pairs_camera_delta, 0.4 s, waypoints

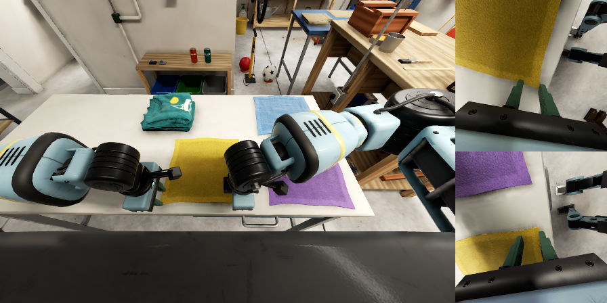R 35 131 454, 0 51 86, 0 86 -51, 32. L -203 133 453, 0 50 87, 1 87 -50, 32. Base. Head 0 55. Camera 1304, 0 -57 -82

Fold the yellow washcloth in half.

R: position x=-4 y=+6 z=+3 rotation rx=+0.0 ry=-0.1 rz=+0.1 | L: position x=+1 y=+6 z=+3 | base forward=+0 left=+0 turn_left=+0.0
